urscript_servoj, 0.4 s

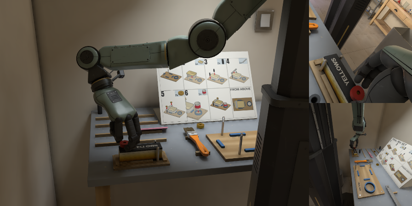R joints -92 34 50 25 -112 -133, -3 486 75, 2 -2 -100, -65 -76 0, 37, tips 19 28 148, 31 84 150, 9 84 150, -13 48 80. Torso joints 824. Base. Camera -764 297 472, 93 12 -33, 13 -99 1
servoj([-1.6093, 0.6020, 0.8699, 0.4368, -1.9569, -2.3170])
rq_move(173)
set_thumb([0.019, 0.028, 0.148])
set_index([0.031, 0.084, 0.150])
set_middle([0.009, 0.084, 0.150])
set_ring([-0.013, 0.048, 0.080])
set_torso([0.824])
set_base([0.000, 0.000, 0.0000])

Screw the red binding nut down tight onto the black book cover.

servoj([-1.6052, 0.5977, 0.8766, 0.4446, -1.9529, -2.2979])
rq_move(193)
set_thumb([0.020, 0.033, 0.148])
set_index([0.031, 0.080, 0.150])
set_middle([0.009, 0.079, 0.150])
set_base([0.000, 0.000, 0.0003])
